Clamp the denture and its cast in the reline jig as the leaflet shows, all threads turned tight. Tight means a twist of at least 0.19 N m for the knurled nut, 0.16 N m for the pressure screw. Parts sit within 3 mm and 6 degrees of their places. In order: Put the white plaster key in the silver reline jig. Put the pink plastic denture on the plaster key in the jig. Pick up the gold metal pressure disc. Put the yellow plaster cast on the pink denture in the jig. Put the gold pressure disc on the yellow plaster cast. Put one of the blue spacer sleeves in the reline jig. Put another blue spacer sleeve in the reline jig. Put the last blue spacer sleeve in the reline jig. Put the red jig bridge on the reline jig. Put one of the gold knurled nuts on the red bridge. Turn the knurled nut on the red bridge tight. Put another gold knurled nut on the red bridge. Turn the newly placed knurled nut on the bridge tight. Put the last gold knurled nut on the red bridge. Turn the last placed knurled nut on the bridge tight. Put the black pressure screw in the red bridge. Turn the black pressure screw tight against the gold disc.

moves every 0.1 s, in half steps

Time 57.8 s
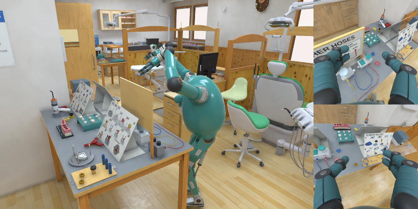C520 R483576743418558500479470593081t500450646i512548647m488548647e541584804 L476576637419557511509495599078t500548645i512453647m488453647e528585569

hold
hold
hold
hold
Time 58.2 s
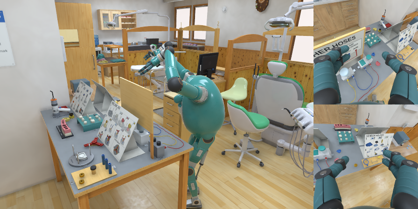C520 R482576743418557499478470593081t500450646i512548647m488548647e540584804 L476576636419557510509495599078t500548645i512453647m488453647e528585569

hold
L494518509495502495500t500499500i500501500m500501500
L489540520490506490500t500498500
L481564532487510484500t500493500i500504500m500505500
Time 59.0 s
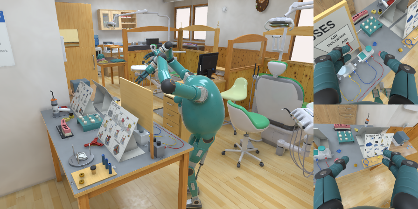C520 R482576743418557499478470593081t500450646i512548647m488548647e540584804 L469599648433573508521508597069t500543645i512456647m488457647e517591577

L475590543484516479500m500499500
L476590545484518479500
L474588545485518476500
L474588545485518476500
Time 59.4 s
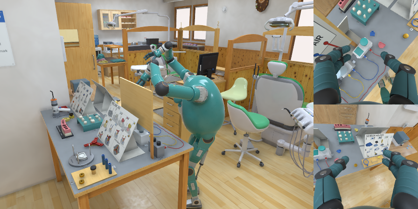C520 R482576743418557499478470593081t500450646i512548647m488548647e540584804 L464619657447585507536515592071t500545645i512456647m488456647e508598586

L473590544486520478500
L473588544488520478500
L474588545490520477500
L474588545490520477500
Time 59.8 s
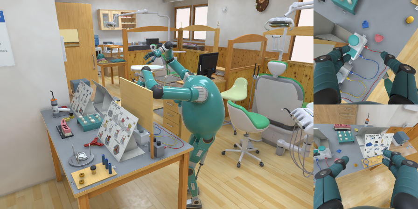C520 R482576743418557499478470593081t500450646i512548647m488548647e540584804 L458638667464593505552516584071t500545645i512456647m488456647e501606597

L474590545490520477500
L474590545492520477500
L473590544492522477500
L473588544492522479500
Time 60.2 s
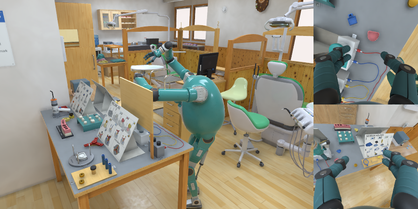C520 R482576743418557499478470593081t500450646i512548647m488548647e540584804 L453658677482598502567511574071t500545645i512456647m488456647e496615610

L473588544494520479500
L477578539496518480500
L481562532497516484500
L488542521498510490500
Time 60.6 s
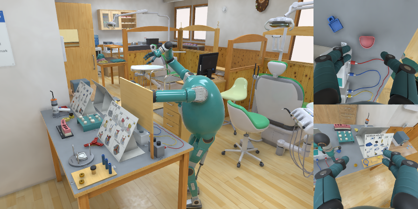C520 R482576743418557499478470593081t500450646i512548647m488548647e540584804 L448675685498600500577502563071t500545645i512456647m488456647e494622625

L492526514499506494500
L495512507
L498504502
hold
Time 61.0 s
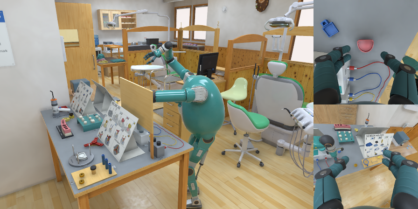C520 R482576743418557499478470593081t500450646i512548647m488548647e540584804 L447679687501600500579500561071t500545645i512456647m488456647e495624630

hold
L500512500500498502500
L500528500500494502500
L500544498502490500500
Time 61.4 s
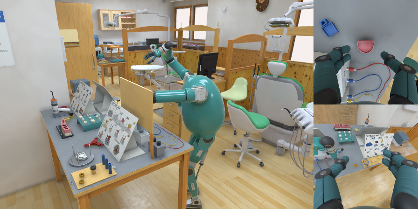C520 R482576743418557499478470593081t500450646i512548647m488548647e540584804 L447682687499600500578501563071t500545645i512456647m488456647e495625629

L500554500502490500500
L500556500
L500552500
L500536500
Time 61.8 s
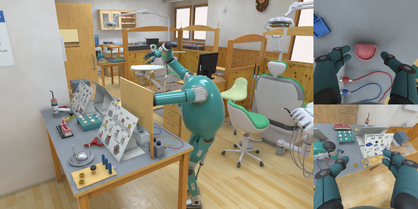C520 R482576743418557499478470593081t500450646i512548647m488548647e540584804 L447693687500600500575500566071t500545645i512456647m488456647e495631629

L500524500
L498510500
L500504500
hold
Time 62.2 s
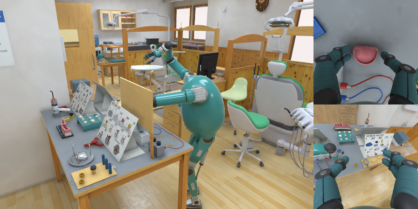C520 R482576743418557499478470593081t500450646i512548647m488548647e540584804 L447696687500600500575500566071t500545645i512456647m488456647e495633630

hold
Lt500496500i500504500m500504500
Lt500488500i500511500m500512500
Lt500488500i500512500m500512500
Lt500488500i500512500m500512500
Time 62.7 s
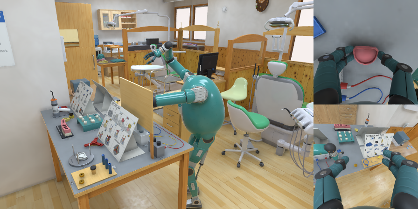C520 R482576743418557499478470593081t500450646i512548647m488548647e540584804 L447696687500600500575500566054t500536646i512464647m488466647e495633630

Lt500499500i500501500m500501500
Lt500494499i500504499m500502500
Lt500489498i500508498m500505499
Lt500488497i500510498m500507498
L500496500t500487497i500512498m500510498
L500480500t500487497
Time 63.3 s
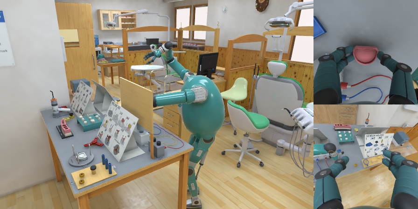C520 R482576743418557499478470593081t500450646i512548647m488548647e540584804 L447696687500600500575500566052t500534645i512465647m488467646e495633629

L500458500i500512498
L501432496501498504500
L506410487501494506500
L511394472503488514500
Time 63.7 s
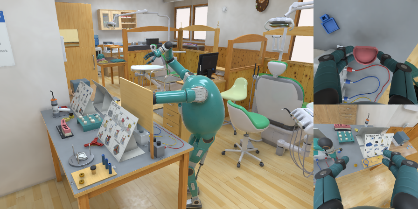C520 R482576743418557499478470593081t500450646i512548647m488548647e540584804 L448679685496600501573503569051t500534645i512465647m488467646e494626625

L517390460504482520500
L522394445507476527500
L527402434510470535500
L529410424514466540500
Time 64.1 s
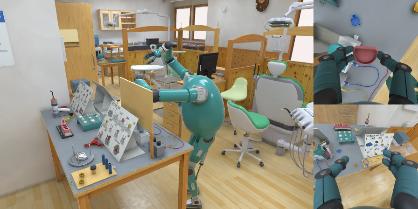C520 R482576743418557499478470593081t500450646i512548647m488548647e540584804 L452657672471596504556514582051t500534645i512465647m488467646e497615606

L531416417518464541500
L533420417522464541500
L533420417524466542500
L533420417528468542500
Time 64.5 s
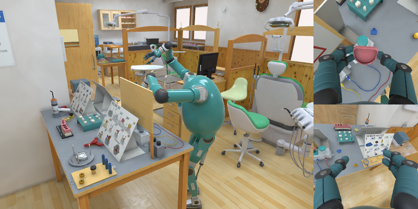C520 R482576743418557499478470593081t500450646i512548647m488548647e540584804 L459638654440580507527512595051t500534645i512465647m488467646e508608582

L531422417530472539500
L527432428527476536500
L522446443522482529500
L515464461516488519500
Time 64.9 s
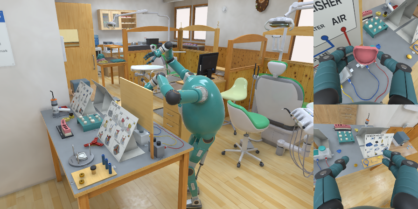C520 R482576743418557499478470593081t500450646i512548647m488548647e540584804 L464624639421561509510499600051t500534645i512465647m488467646e525604564

L509476474510492512500
L504488487505496507500
hold
hold
hold
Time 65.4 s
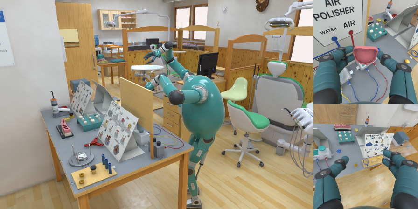C520 R482576743418557499478470593081t500450646i512548647m488548647e540584804 L465622637418557509507495600051t500534645i512465647m488467646e530603561

R489522498507494493500t500509500i500492500m500492500
R479548498517488485500t500513500i500489500m500489500
R465578496526480475500i500489500m500489500
R455598496532472466500t500504500i500495500m500495500
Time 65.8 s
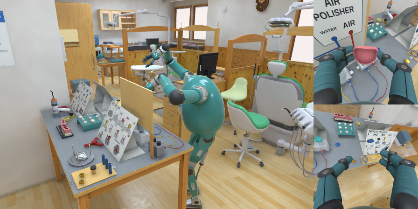C520 R478586742425566499467463587061t500461646i512540647m488540647e537587803 L465622637418557509507496600051t500534645i512465647m488467646e529603561

R450608495534466463500t500504500i500495500m500495500
R450608495532464464500t500502499i500498499m500498499
R450608495528462464500t500507499i500495499m500495499
R450608495526462463500t500502500i500498500m500498500
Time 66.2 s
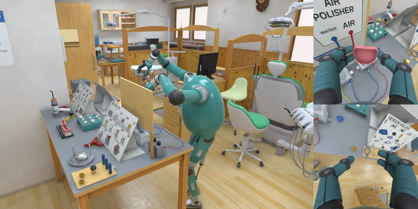C520 R468609741446584499435459564053t500465645i512535646m488535646e529595800 L465622637418557509507496600051t500534645i512465647m488467646e529603561

R450610495524460463500t500507499i500495499m500495499
R450610495522456463500t500498500i500500501m500500501e460536469
R450610495518456464500
R450608495514456465500i500501501m500501501
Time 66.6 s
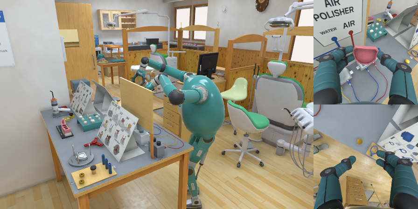C520 R458634740472596500409473533050t500467645i512534647m488534647e520604793 L465622637418557509507496600051t500534645i512465647m488467646e530603561

R452614495510458468500
R457612496507462472500
R467614498506468477500
R475612498503474481500
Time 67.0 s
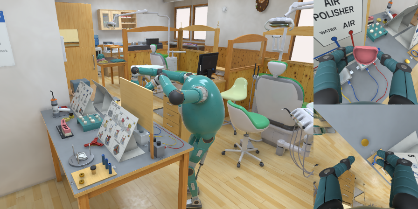C520 R449659739494600500400494505051t500465645i512534647m488534647e511615783 L465622637418557509507496600051t500534645i512465647m488467646e529603561

R483600497502484489500
R490582500501492496500e494534489
R496558499500496498500e498522498
R500536500
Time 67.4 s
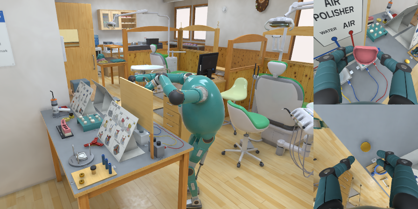C520 R447676739500600500400500497051t500465645i512534647m488534647e509623780 L465622637418557509507496600051t500534645i512465647m488467646e529603561

R500518500
hold
hold
hold
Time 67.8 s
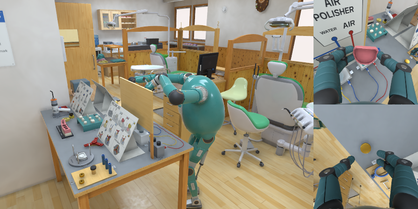C520 R447679739500600500400500496051t500465645i512534647m488534647e509624780 L465622637418557509507496600051t500534645i512465647m488467646e529604561

R502514498
R502530498
R502548500
R502560500
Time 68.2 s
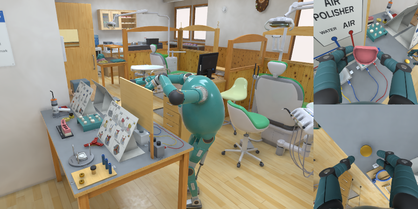C520 R447685739500600500400500496051t500465645i512534647m488534647e509627780 L465622637418557509507496600051t500534645i512465647m488467646e529604561

R502562498
R500554498
R500540500
R500526500
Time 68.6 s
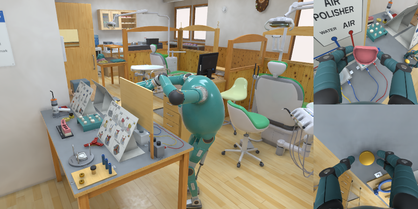C520 R448697738500600500400500496051t500465645i512534647m488534647e510633779 L465622637418557509507496600051t500534645i512465647m488467646e529604561

R500512502
hold
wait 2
R498500502
R499500504500500502500
